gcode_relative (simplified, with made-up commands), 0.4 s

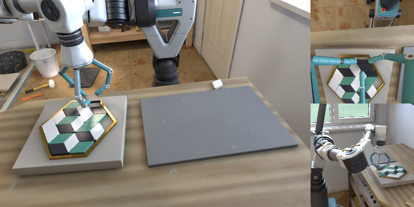R 458 -277 39, 0 1 -100, 49 87 1, 36, tips 0 -23 165, 22 12 166, -22 12 166. Base. Camera 994 -83 458, -77 1 -63, 5 100 -5

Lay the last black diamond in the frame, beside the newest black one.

G91 G1 X1.0 Y0.8 Z-3.3 A-0.3 B-0.3 C-0.3 S20.9
